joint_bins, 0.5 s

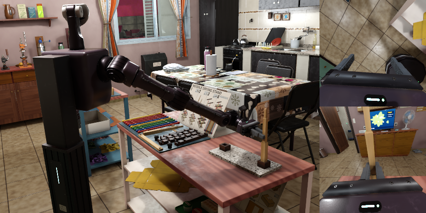R joints 36 52 -51 33 18 -84 101, 379 -805 174, -44 -88 -19, -90 44 0, 15. L joints -2 -3 39 104 -5 -92 -34, 386 462 65, 13 9 -99, 0 -100 -9, 110. Torso joints 742. Base. Camera -1013 -1063 725, 83 49 -27, 49 -87 -5

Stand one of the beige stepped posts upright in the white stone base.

127 129 128 129 129 127 127 0 128 128 128 128 128 128 128 255 128 128 128 128
